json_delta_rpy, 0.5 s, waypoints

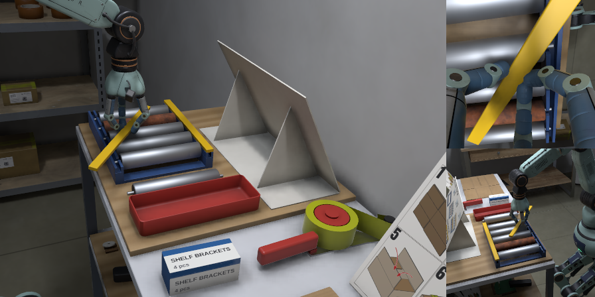R 416 44 102, -3 -3 -100, -80 60 0, 12, tips 0 -21 146, 6 8 141, -6 8 141. Base. Camera 182 -938 596, 41 78 -48, 90 -43 7

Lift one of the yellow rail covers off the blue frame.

{"arm": {"position": {"x": 22.3, "y": -34.1, "z": -14.5}, "rotation": {"roll": -1.1, "pitch": 0.5, "yaw": -13.4}, "grip": 0.00, "thumb": {"thumb_x": 0.0, "thumb_y": 26.0, "thumb_z": -13.9}, "index": {"index_x": -16.9, "index_y": -14.1, "index_z": -14.4}, "middle": {"middle_x": 16.3, "middle_y": -14.1, "middle_z": -14.1}}, "base": {"forward": -0.1, "left": 0.0, "turn_left": 0.0}}
